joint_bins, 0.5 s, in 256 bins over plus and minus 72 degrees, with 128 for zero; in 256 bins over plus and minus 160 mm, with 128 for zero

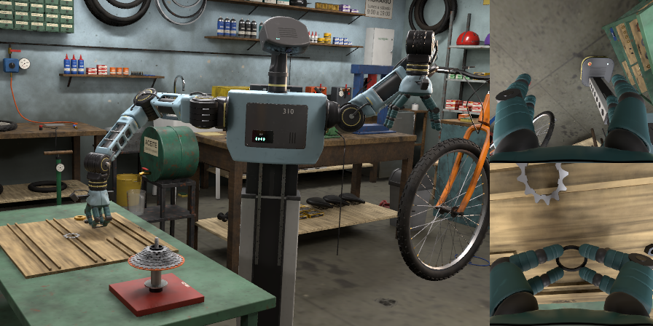R joints 84 134 -123 107 -98 54 -57, 104 -579 26, 0 0 -100, -85 -53 0, 17, tips 19 -17 108, 19 17 109, -19 18 109, -19 -18 109. L joints 11 128 10 107 133 -98 110, 352 368 444, 0 0 -100, 0 -100 0, 112, tips 19 66 131, 19 -66 131, -19 -66 131, -19 66 131. Torso joints 719. Base. Camera 1946 -57 595, -98 -2 -17, -3 100 4

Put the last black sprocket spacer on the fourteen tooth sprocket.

127 125 131 134 125 131 138 7 128 128 128 128 128 128 128 128 128 128 128 128 128 128 128 128 128 128 128 255 128 128 128 128 128 128 128 128 128 128 128 128 128 128 128 128
